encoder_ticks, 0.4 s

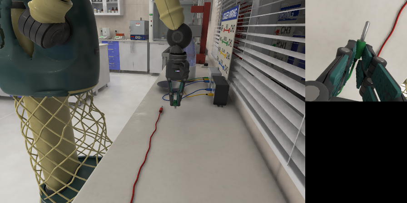R joints 145 4 -8 122 1 -24 79, 615 -305 982, 0 -1 -100, -100 -2 0, 12. Torso joints 685. Base. Camera 591 -979 1243, -9 92 -38, 100 10 1
3703,2096,1962,3433,2061,1780,2950,12,685,0,0,2048

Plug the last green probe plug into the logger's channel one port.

3683,2085,2037,3386,1998,1752,2877,0,686,0,0,2048
